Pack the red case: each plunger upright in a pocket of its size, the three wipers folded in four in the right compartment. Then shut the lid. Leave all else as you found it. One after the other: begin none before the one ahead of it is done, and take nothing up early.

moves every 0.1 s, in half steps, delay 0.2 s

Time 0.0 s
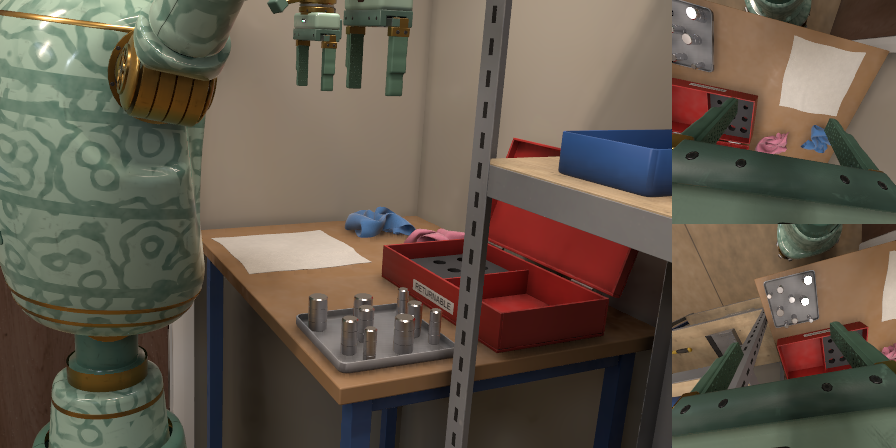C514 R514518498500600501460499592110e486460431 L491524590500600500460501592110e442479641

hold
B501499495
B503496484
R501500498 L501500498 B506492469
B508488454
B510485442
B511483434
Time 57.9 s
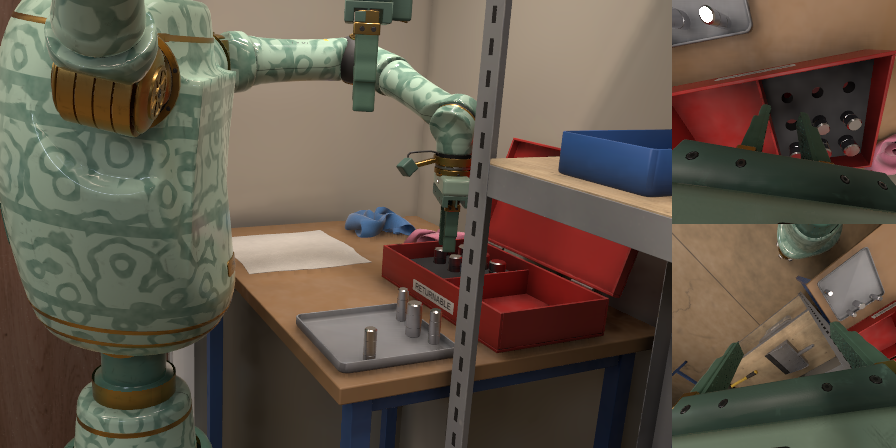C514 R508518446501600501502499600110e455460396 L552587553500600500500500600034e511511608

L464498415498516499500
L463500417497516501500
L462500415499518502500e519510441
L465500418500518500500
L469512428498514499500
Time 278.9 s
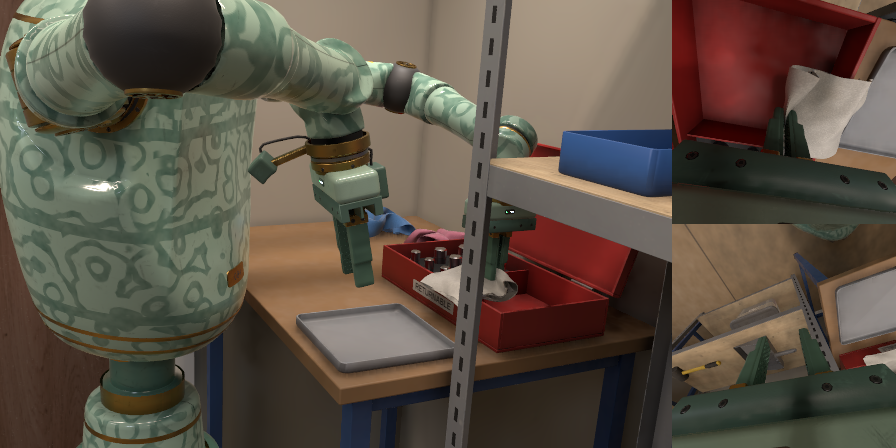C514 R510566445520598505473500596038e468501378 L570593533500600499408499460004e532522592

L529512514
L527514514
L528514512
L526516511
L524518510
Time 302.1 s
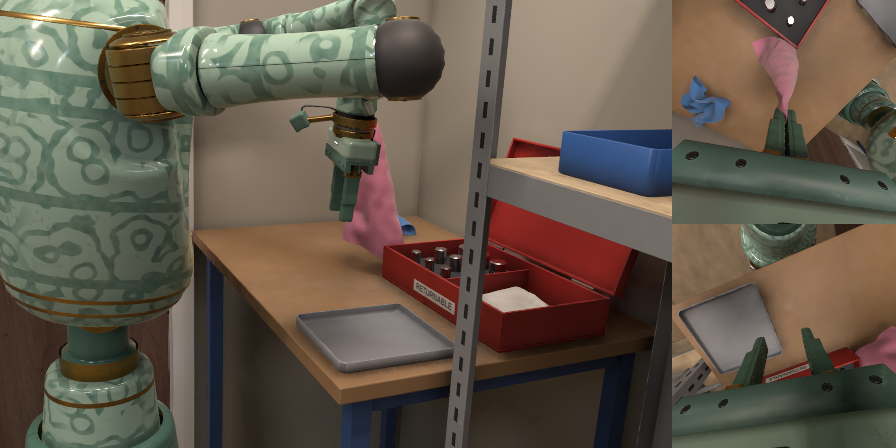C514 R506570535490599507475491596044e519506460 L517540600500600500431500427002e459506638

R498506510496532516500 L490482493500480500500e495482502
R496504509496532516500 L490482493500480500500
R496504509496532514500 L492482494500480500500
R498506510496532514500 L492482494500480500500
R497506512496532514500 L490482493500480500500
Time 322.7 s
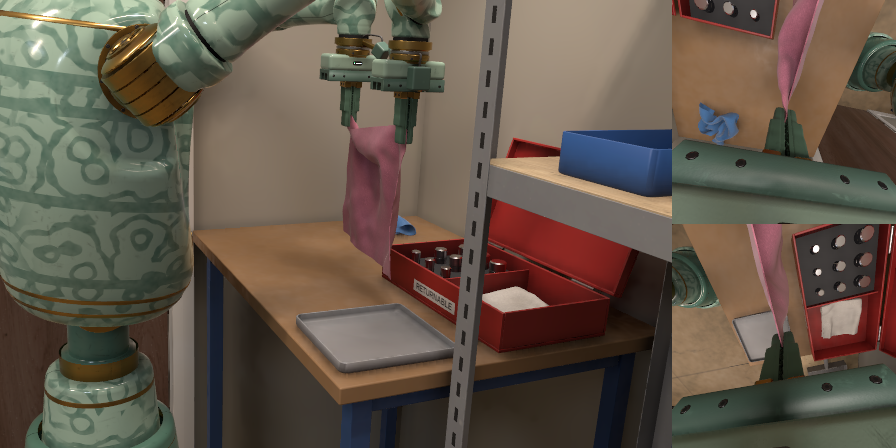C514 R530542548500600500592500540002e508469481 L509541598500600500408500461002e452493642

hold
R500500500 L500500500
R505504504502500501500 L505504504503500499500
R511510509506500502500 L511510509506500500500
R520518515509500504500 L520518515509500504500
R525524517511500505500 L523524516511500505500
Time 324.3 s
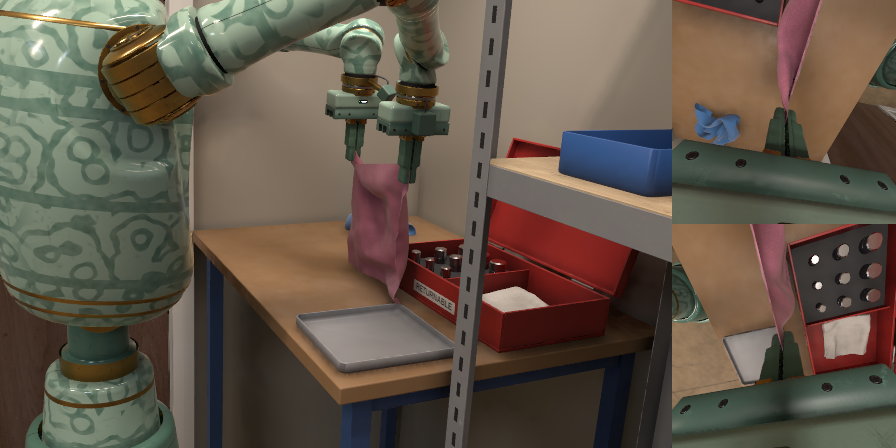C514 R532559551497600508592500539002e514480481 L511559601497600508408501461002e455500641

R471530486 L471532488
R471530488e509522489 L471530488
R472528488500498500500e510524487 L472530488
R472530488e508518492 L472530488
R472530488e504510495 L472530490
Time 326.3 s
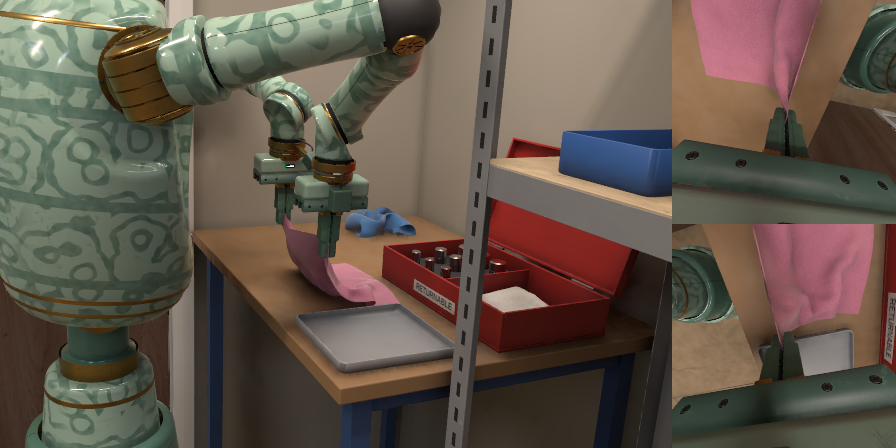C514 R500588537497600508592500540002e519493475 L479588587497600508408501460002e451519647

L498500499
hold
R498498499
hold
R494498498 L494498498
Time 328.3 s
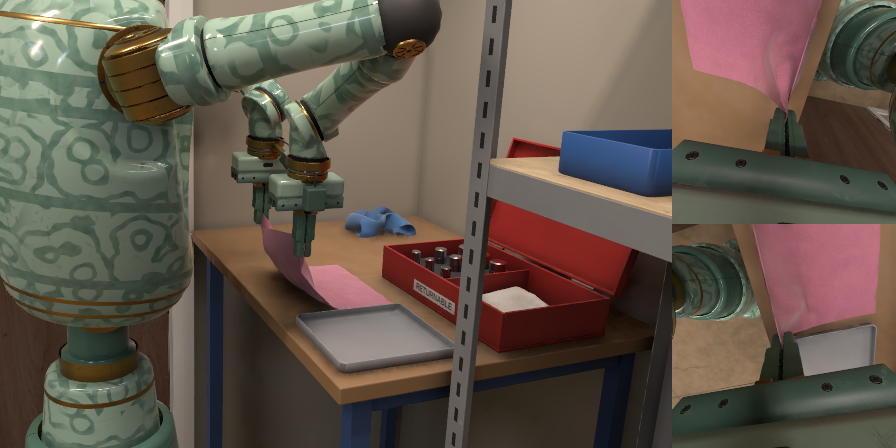C514 R491587533497600508592500540002e519494473 L470587583496600508408500460002e451521647

R531498509 L530500511
R531498509e499494497 L532500511
R531500509499500502500e499496502 L530502511502502501500
R530504511 L530504511501502503500
R530508511498500504500 L528506510498500504500
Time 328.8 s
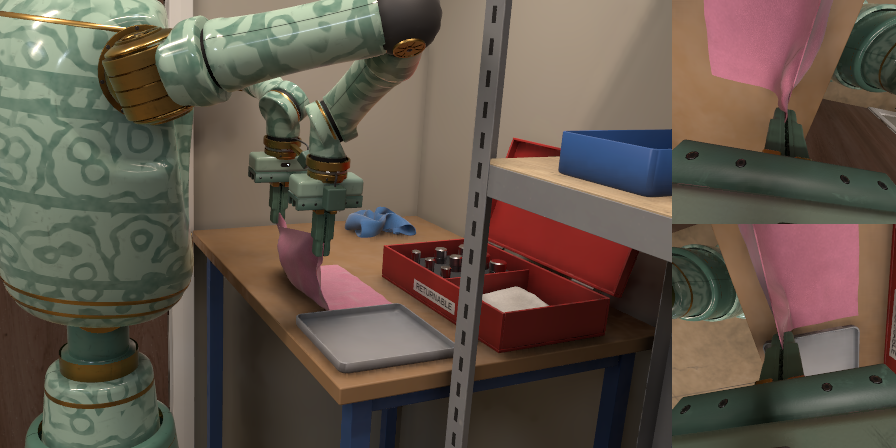C514 R499587536496600508592500540002e519494472 L478587586496600508408499460002e452519647

R529510508498500506500 L528508510498498506500
R529510508498500506500 L528510510498500506500
R528510510498500506500 L528512510498500506500
R527510509498500506500 L527512509498500506500
R527510507498500506500 L527512509498500506500
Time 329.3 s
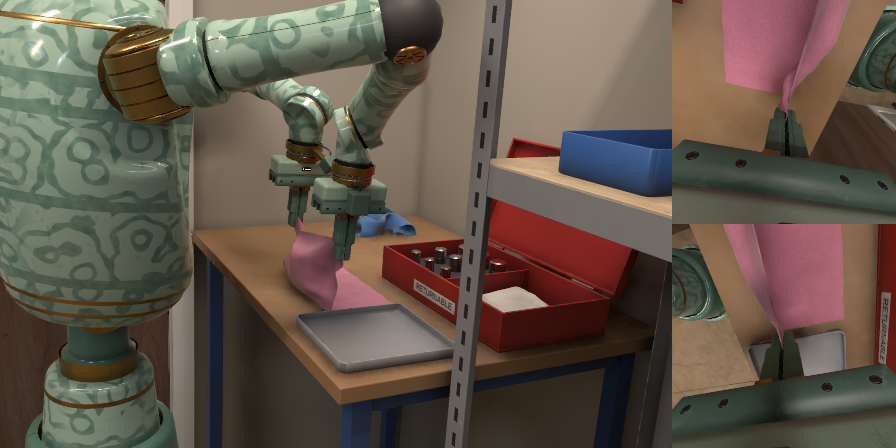C514 R508590538492599506592505539002e520496474 L486589589491599506408494461002e453520645

R527514507498498506500 L525514508498500506500
R525518508498498506500 L523518508498500506500
R523520508497500507500 L522520509498498506500
R523520508497500507500 L522520509497498507500
R523520508498500506500 L523520508497500507500
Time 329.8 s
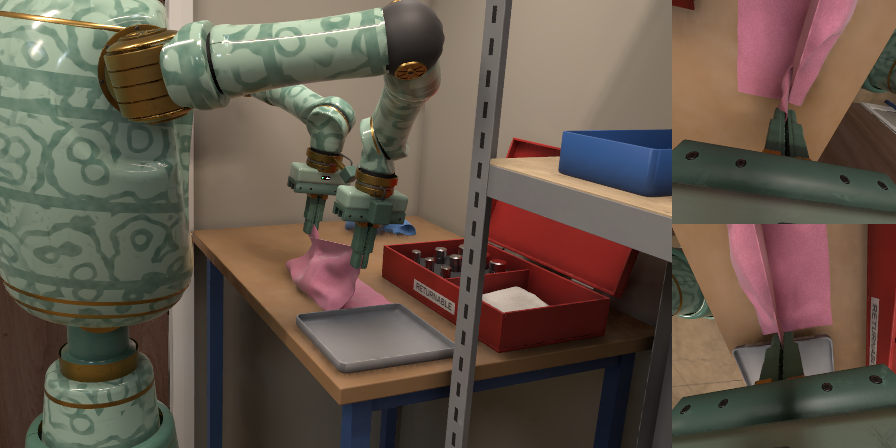C514 R515594541486599503591512540002e521500477 L493593591485599503409488460002e455522642

R522520505498500506500 L521522507498500506500
R520522504497500507500 L519524506498500506500
R519524506498498506500 L517526507498500506500
R517528507498498506500 L517526507498500506500
R515528506498500506500 L515526506498500506500
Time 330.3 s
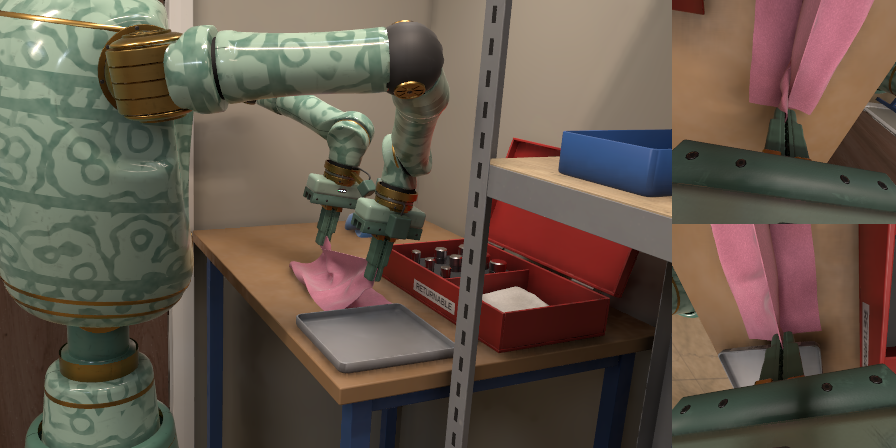C514 R521600543479598500590520540002e522507482 L499599593479598500410481460002e458526638

R514528504 L513528505
R512528503499500502500 L512530503499500502500
R508522501499500502500 L507524503499500502500
R506516502499500502500 L504516502
R502508501 L502508501
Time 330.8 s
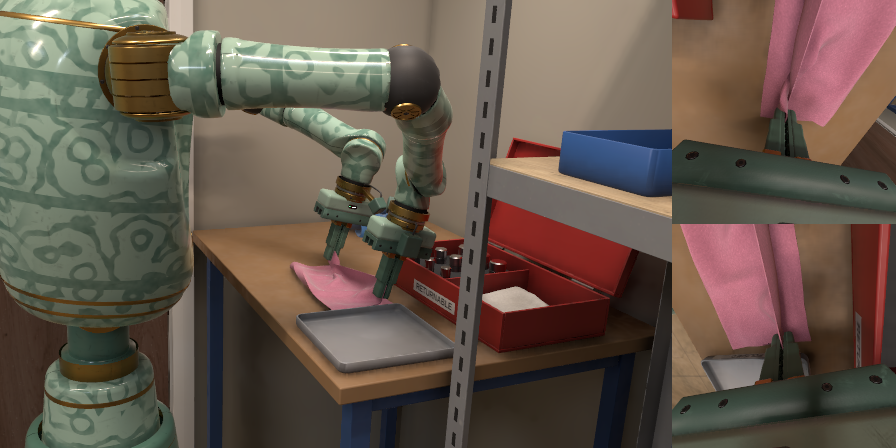C514 R525608544475597498589524540002e523514486 L503607594475597498411476460002e461530634

hold
hold
hold
R506496502500500500516 L505498504499500502516
R513494505500500500530 L512494507499500502530
R515494506 L515492506
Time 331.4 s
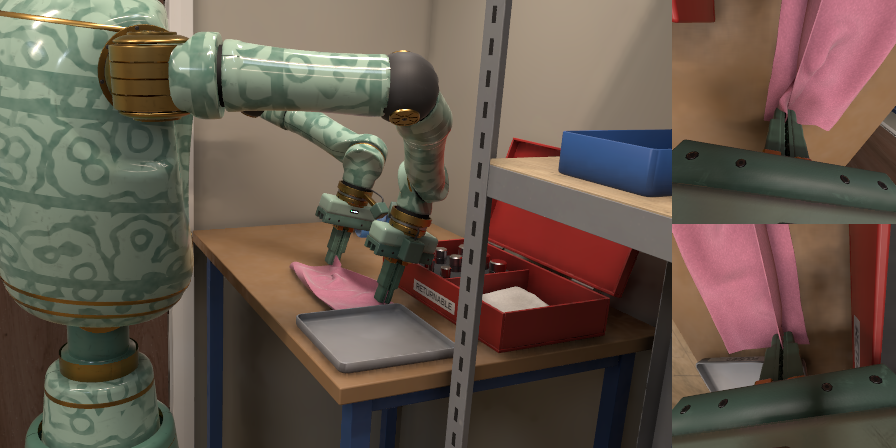C514 R525609544474597498589524540002e522516488 L504609595475597498411476460002e461532632

R513494505 L512492503
R509492504 L509492504
R509490504 L509490504
R514484508 L515484506
R519476510 L520476509
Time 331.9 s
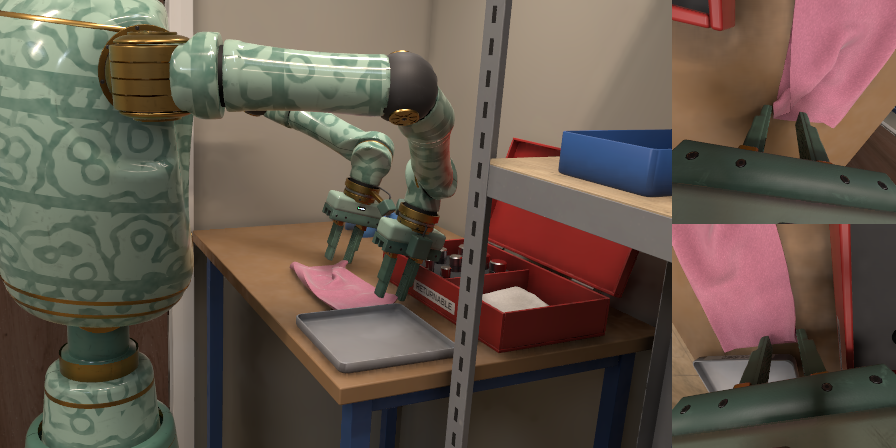C514 R529608546474597498588525540032e522516489 L507607596474596498411475461032e462531631

R520466509 L520468509
R517462507 L517462507
R509462504 L509462504
R502466501 L502466501
R500480500 L500478500
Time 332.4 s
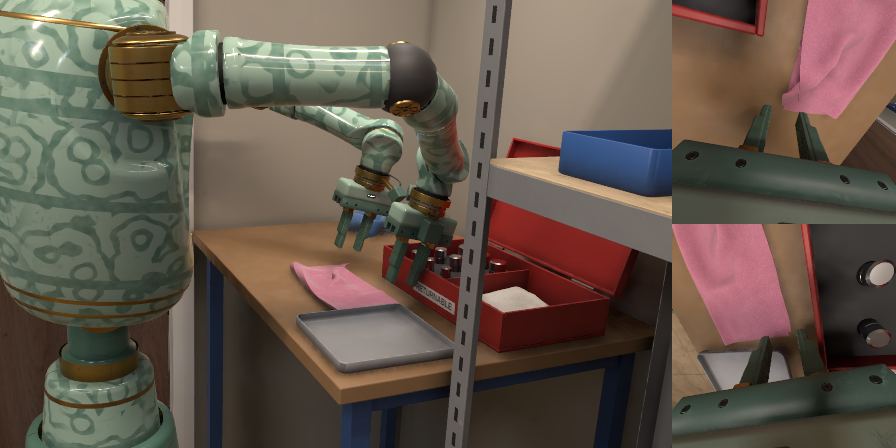C514 R534601548474597498588524540032e522512491 L512600598474597498411475461032e464526629

R500492500
L498500499502498501500
hold
hold
R493494495501498498500 L499498497501494498538
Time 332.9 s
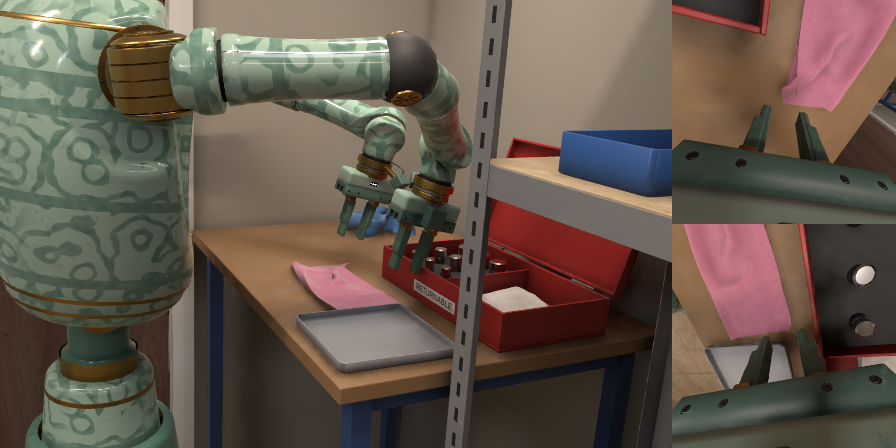C514 R534596548474597498588524540032e522510490 L512596598474597498412475460032e464523629

R489488491502496496500 L499496493502486494500
R484482487501494492500 L496494490504478491500
R478478484502494490500 L493492486504472491500
R477476484502494490500 L494492484504468491500
R477476482502494490500e495462476 L494494484505468489500
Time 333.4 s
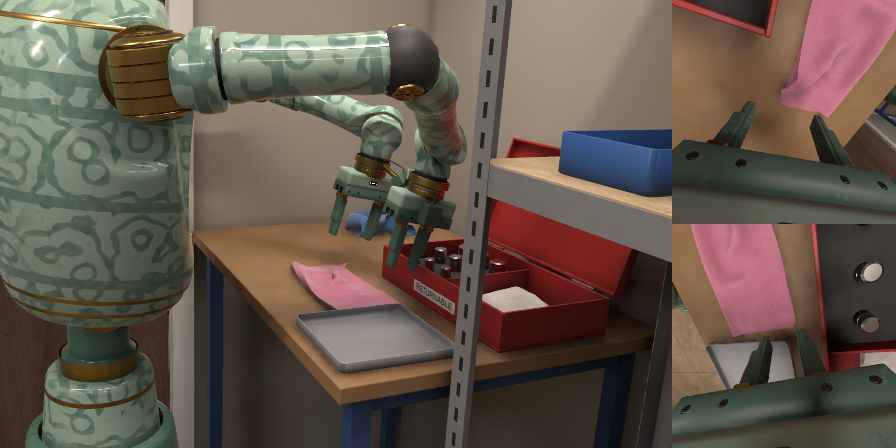C514 R532594546477597498588521542032e522507487 L512595597478597498415479451070e463523631

R477474482500492489500e494464478 L495494485505466489500
R477474482500492489500e494468478 L495492485505468489500e487512514
R477476482502492490500 L495492485505468489500
R477476482502494490500 L494492484505468489500
R477476484500494489500 L494492484505468489500
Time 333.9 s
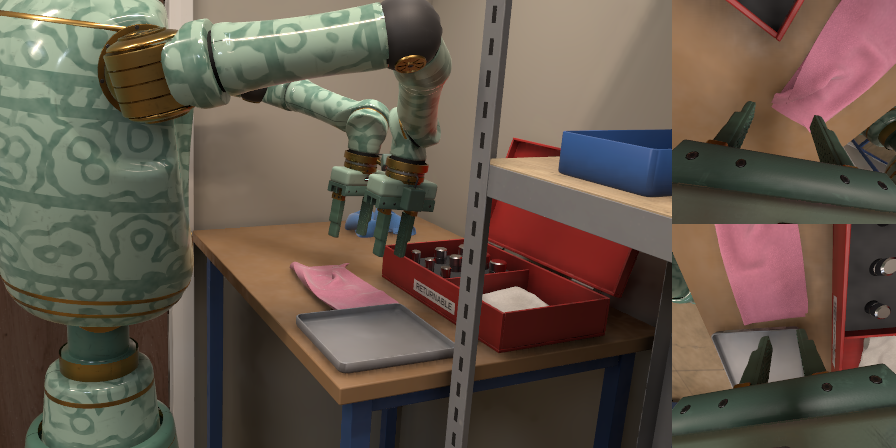C514 R526588542488599499587511548032e521498480 L511593593488599497433490427070e460525636

R477476484500492489500 L495492487504468491500
R477476482501492492500e493484471 L494494484504468491500
R478476480500490494500e495494465 L493496480505468493500
R477478477500488496500 L493500475503466497500
R476478479501486498500 L494500474501466498500
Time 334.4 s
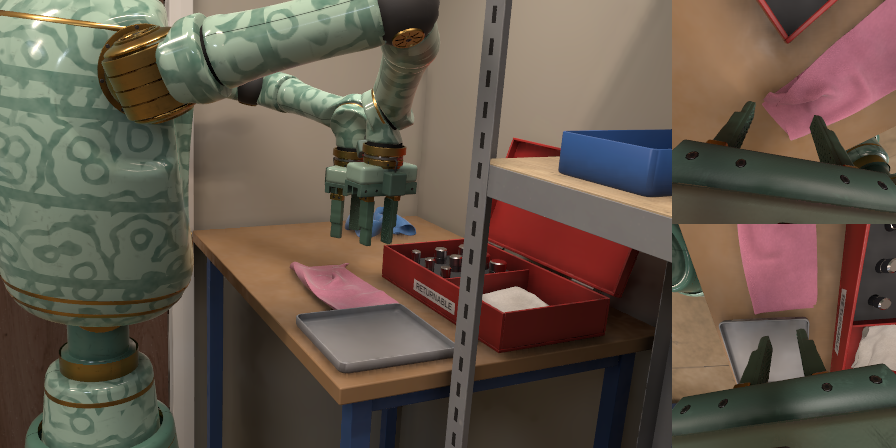C514 R520581537498600500584502554032e519491474 L509592589498600499457498409070e458527638

R476480479500484500500 L492502473500466500500
R479480478499484502500 L492502473500466500500
R479480478499484502500 L493504471500466500500
R477478477500484500500 L494504469500466500500
R475478476500484500500 L493502471500466500500
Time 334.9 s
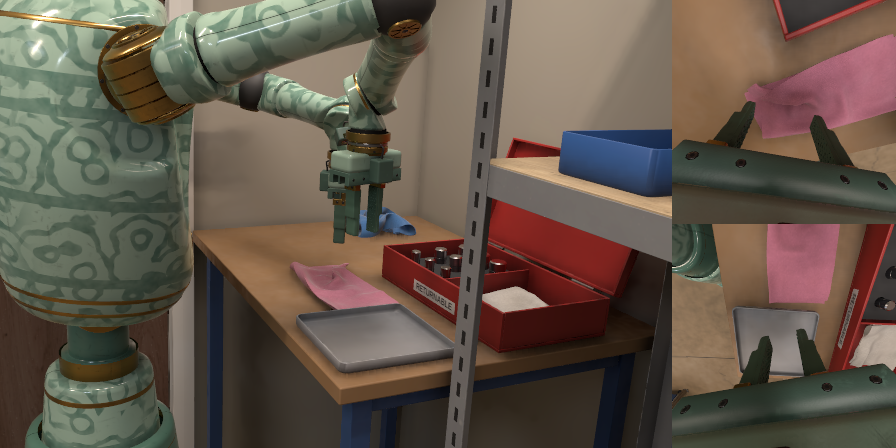C514 R514576531500600500576500565032e516488466 L508592582500600500489500401070e460529635

R477480477500484500500 L493502471500466500500
R477482477499484502500 L491504470500466500500
R479480478499484502500 L493504471501466498500
R482484481498488499500 L494502478500472500500
R486488487498492499500 L495500485500482500500
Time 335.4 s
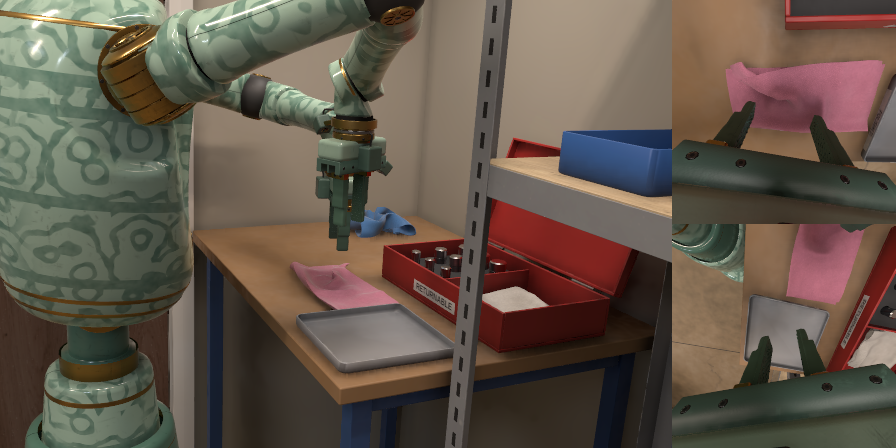C514 R508570525500600501565500576032e513485459 L506593574500600500521500402070e462533630

L497500492500492500500
hold
L500500500
hold
L498500499
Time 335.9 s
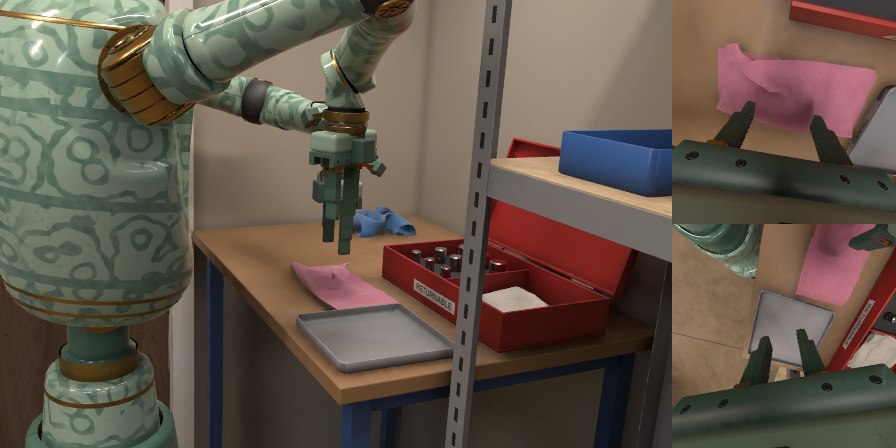C514 R506568522500600500560500580032e512483456 L505594571500600500536501407070e463535628

L497506497500498500500
L499514493
L498524488498496499500
L498530484499496497500
L496532483501496498500
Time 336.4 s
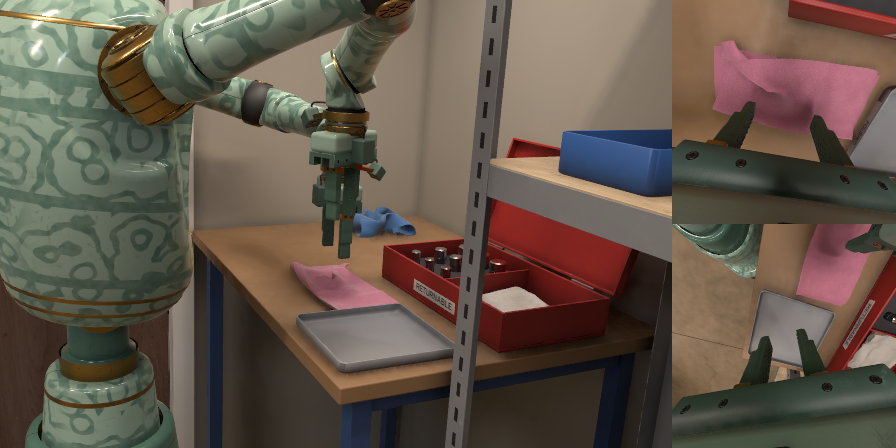C514 R506568522500600500560500580032e512483456 L505596569500600500537500407070e463536627

R498498499 L495534485500496500500
L498536490
L497536497
L498528499
L498520499
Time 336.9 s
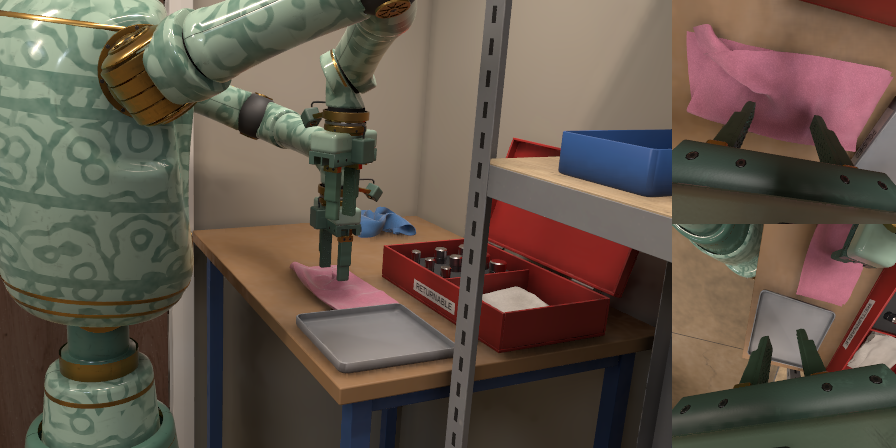C514 R506568522500600500560500580032e512483456 L505606566500600500540500408070e462542624

L498510499
hold
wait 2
L500500500
L500504500
L498506499
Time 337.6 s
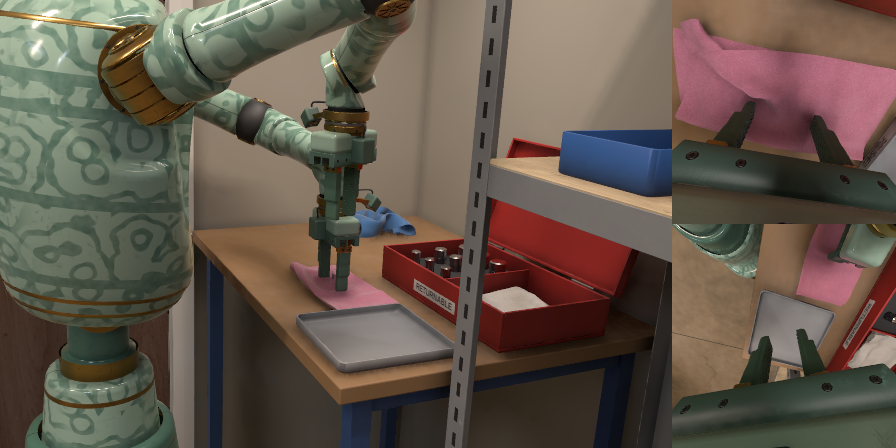C514 R506568522500600500560500580032e512483456 L504609566500600500540500408070e461545623

L498508499
L498508499
L500508500
L500508500
L498510499
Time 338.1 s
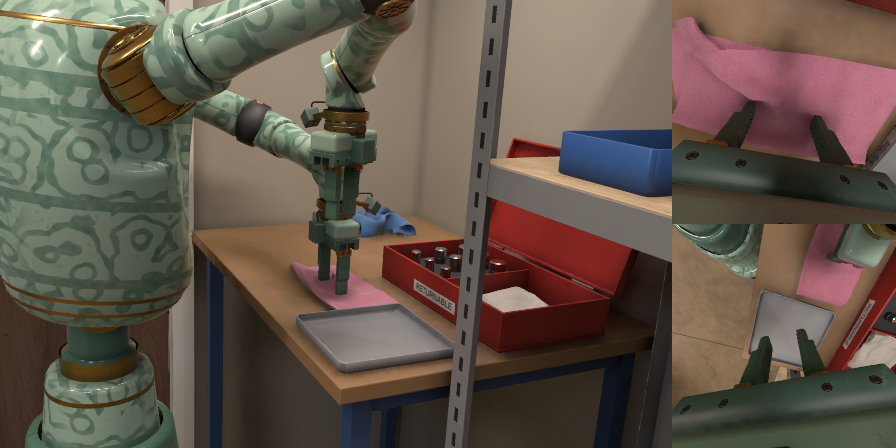C514 R506568522500600500560500580032e512483456 L504611566500600500540500408070e461546623

hold
hold
L498508499500500500490
L498508499500500500490
L500508500500500500490
L500508500500500500490
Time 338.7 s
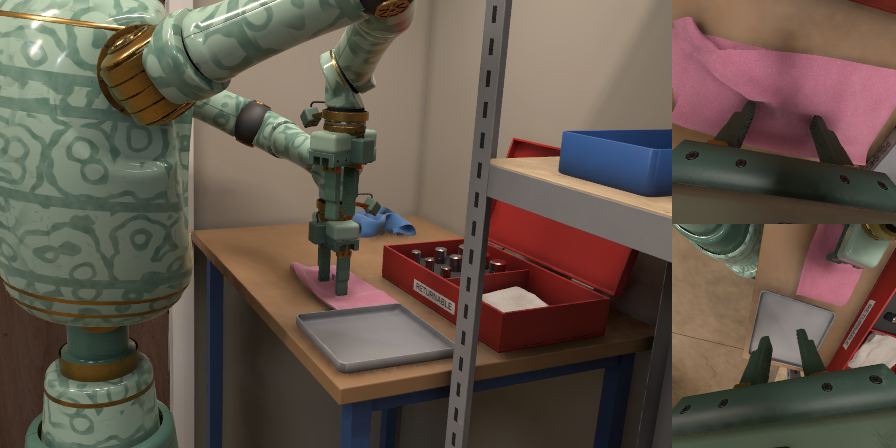C514 R505568522500600500560500580032e512483456 L504611566500600500540500408063e461546622

L497508501500500500490
L497508501500500500490
L497508501499500502490
L497510501499500502490
L497508501500500500490
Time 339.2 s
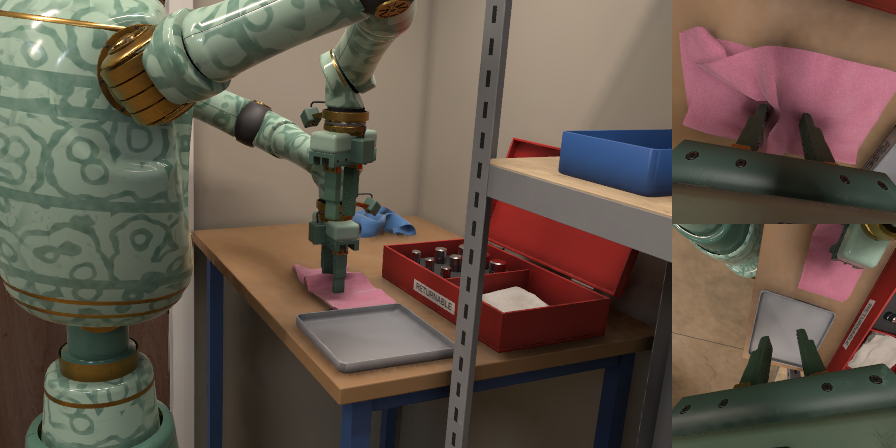C514 R506568522500600500560500580032e512483456 L505611566501600500540500408041e461546622

L497508501500500500490
L498508499500500500490
L498508499500500500490
L497508501500500500492
L497510501499500502493
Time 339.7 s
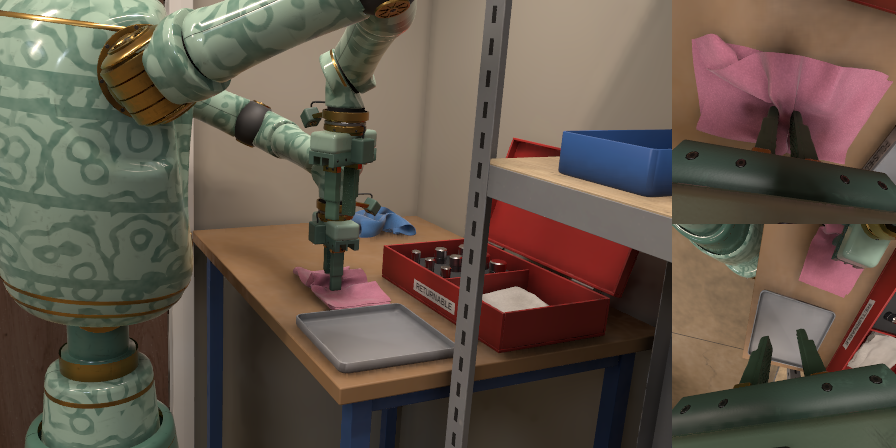C514 R506568522500600500560500580032e512483456 L505611566501600500540500408015e461546623

L499508502499500502495
L497508501500500500495
L497508501500500500495
hold
hold
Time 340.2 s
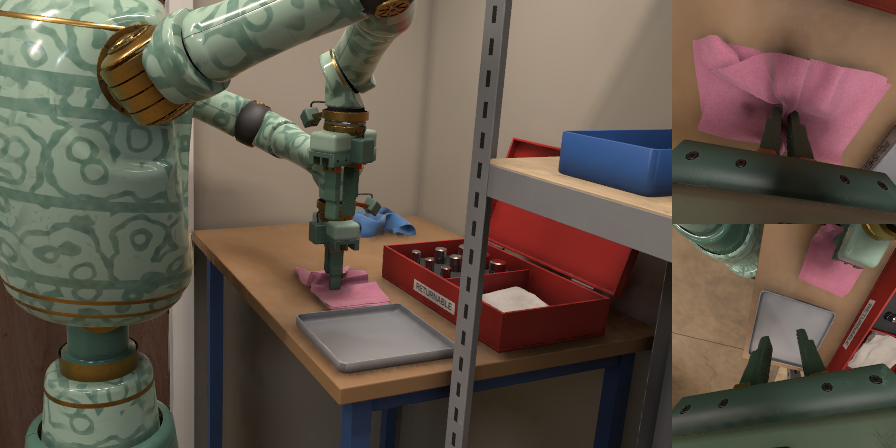C514 R505568522500600500560500580032e512483456 L505611566501600500540499408009e461546623

L500500500
L499498502
L497490501
L498480499
L500476500
L500476500
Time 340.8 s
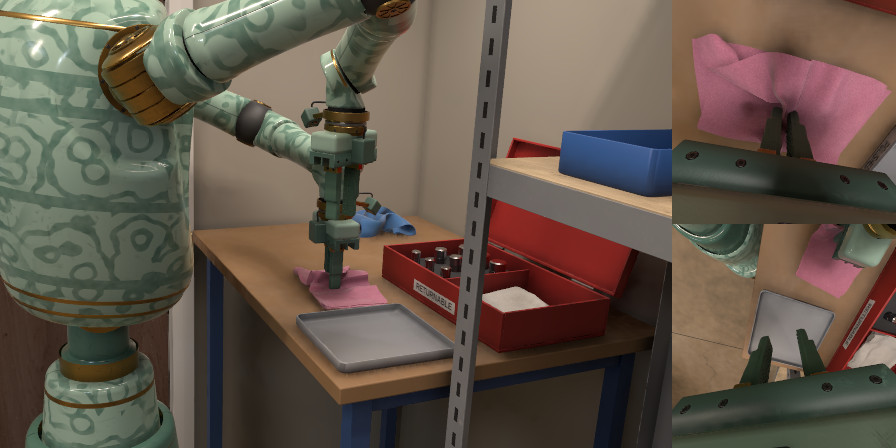C514 R506568522500600500560500580032e512483456 L504610566500600500540500408006e461545623

L498476499
L498476499502500501500
L499476502
L500478500
L500482500499502502500
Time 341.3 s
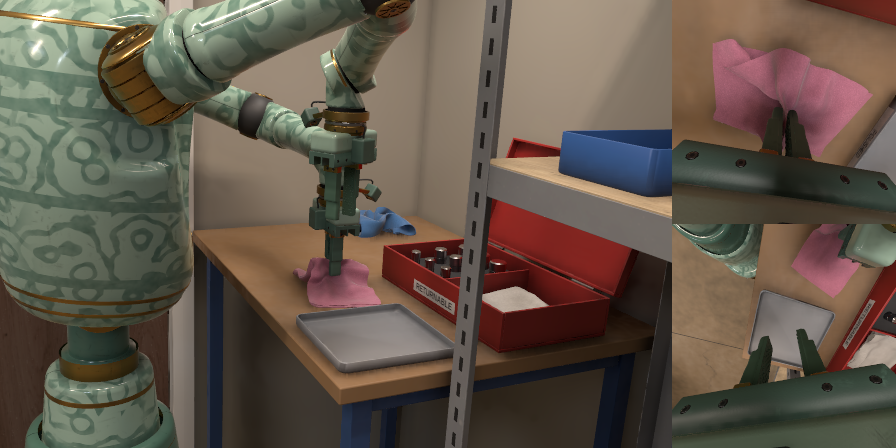C514 R506568522500600500560500580032e512483456 L504604566500600500540500408006e462542624

L500486500
hold
L498498499
hold
hold
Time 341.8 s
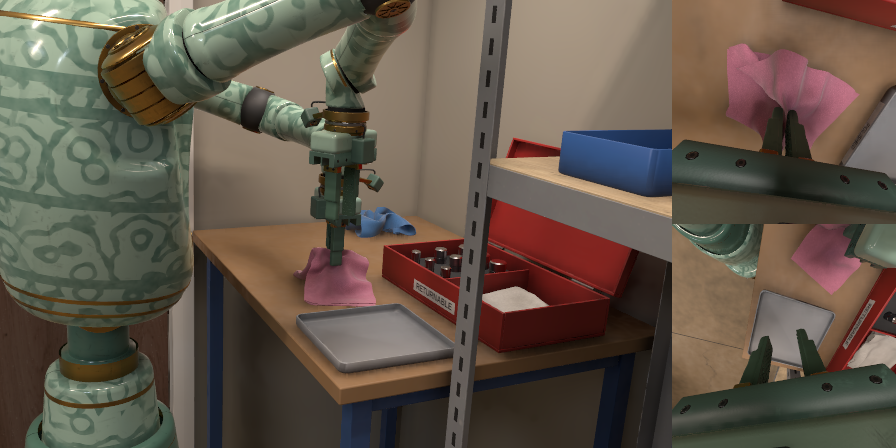C514 R506568522500600500560500580032e512483456 L505600566499600500539500408006e463539624

L498490499
L500478500
L499466502
L500458500500498500500
L500454500
L500452500
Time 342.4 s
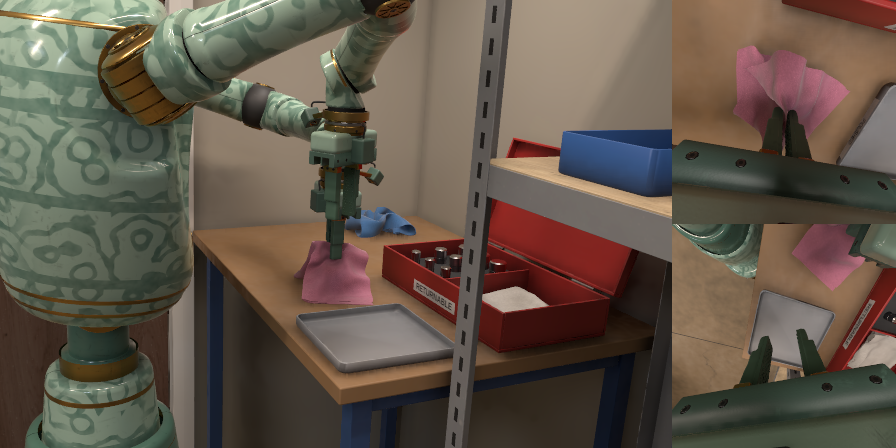C514 R506568522500600500560500580032e512483456 L504596566500600500539500408006e464536625

L502454501
L506454500501496498500
L511456500501488498500
L517460501500482500500
L521460502500478500500
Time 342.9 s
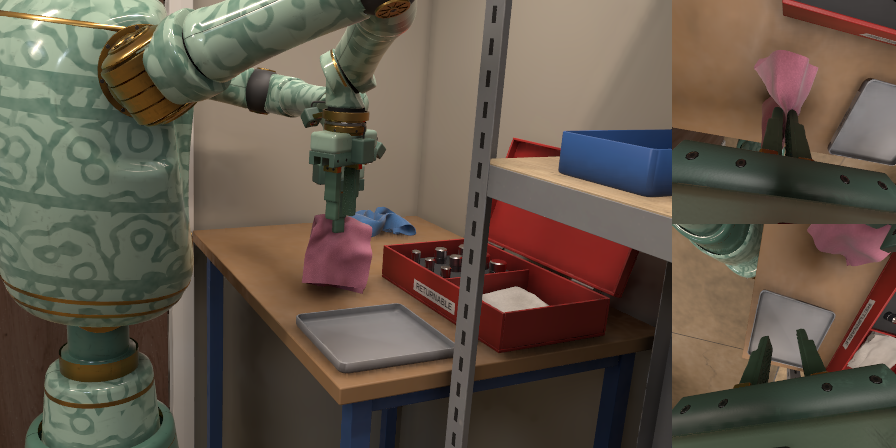C514 R506568522500600500560500580032e512483456 L505583566500600500541500409006e465529626

L523462501500476500500
L524464499500476500500
L526470500500476500500
L526478500500474500500
L527488498501472498500
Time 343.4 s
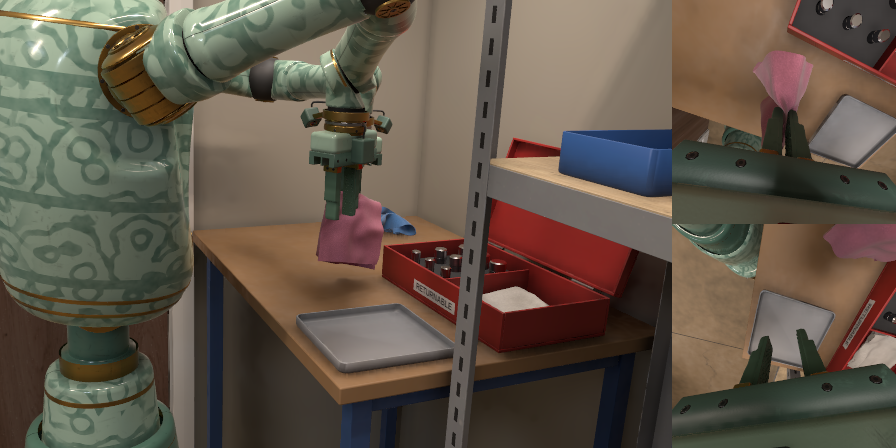C514 R506568522500600500560500580032e512483456 L511573566500600500558500419006e467523623

L528492496501470498500
L526494496500470500500
L528494496500470500500
L528494495501470498500
L528494496501470498500
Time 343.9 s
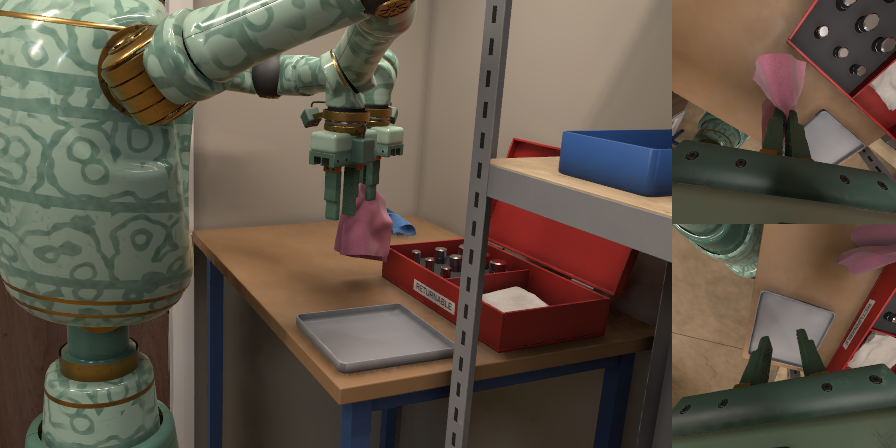C514 R506568522500600500560500580032e512483456 L518569566500600500578500437005e470521618

L526494496500472500500
L520496498500478500500
L514496497501484498490
L507498499501490498500
hold
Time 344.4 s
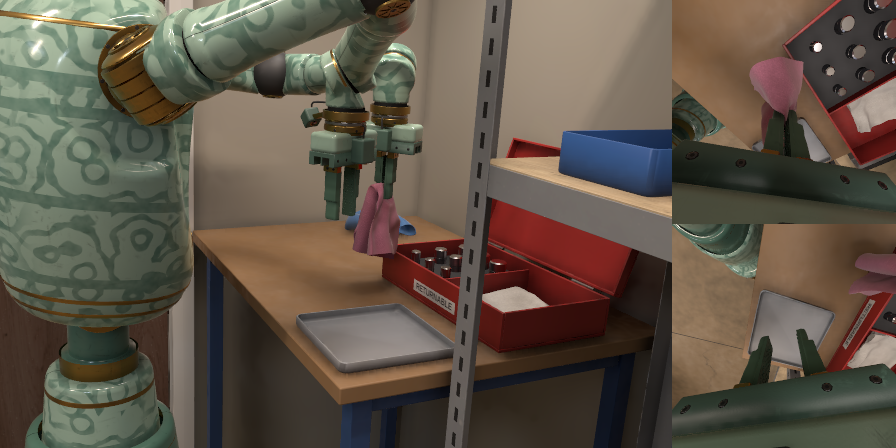C514 R506568522500600500560500580032e512483456 L526568565499600500591501459004e472520612

hold
hold
L500498500
hold
hold
hold
